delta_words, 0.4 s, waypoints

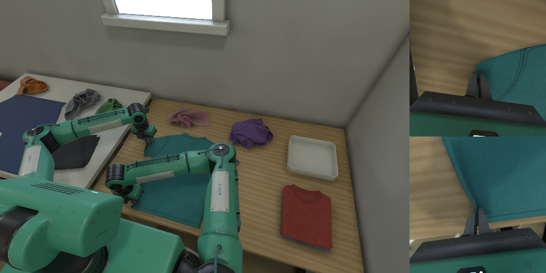R -341 857 369, 0 100 0, 96 0 -28, 5. L -334 857 685, 0 100 0, 96 0 -28, 5. Base. Camera 871, -4 77 64, 100 5 0

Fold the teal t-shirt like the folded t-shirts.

R right 2 down 1 tipaway 0 close 5 L right 2 up 1 near 1 tipaway 0 open 2 B500500500
